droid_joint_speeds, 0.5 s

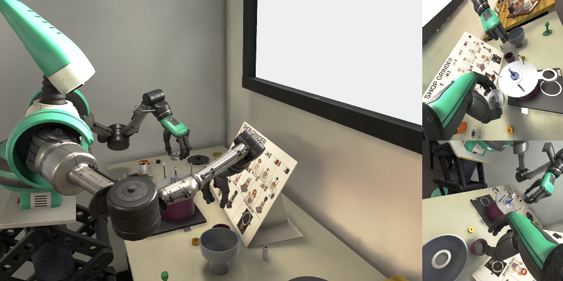R joints 77 63 -61 91 117 -97 -85, 458 -270 158, 0 0 -100, -43 90 0, 30, tips 15 24 124, 24 69 126, 7 69 126, -10 40 66, -21 39 60. L joints 53 29 -35 126 58 -95 9, 426 29 196, 0 0 -100, -56 83 0, 44, tips 15 -17 124, 23 -75 125, 6 -75 125, -10 -43 56, -22 -41 51. Torso joints 206. Base. Camera 153 -1034 651, 34 88 -35, 93 -37 -2

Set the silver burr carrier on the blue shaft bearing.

[0.00, 0.00, 0.00, 0.00, 0.00, 0.00, 0.00, 0.69, 0.000, 0.000, 0.000, 0.000, 0.000, 0.000, 0.000, 0.000, 0.000, 0.000, 0.000, 0.000, 0.000, 0.000, 0.000, 0.25, -0.28, -0.12, -0.27, 0.34, -0.06, -0.46, 0.70, 0.000, 0.000, 0.000, 0.000, 0.000, 0.000, 0.000, 0.000, 0.000, 0.000, 0.000, 0.000, 0.000, 0.000, 0.000, 0.000, 0.000, 0.000, 0.000]
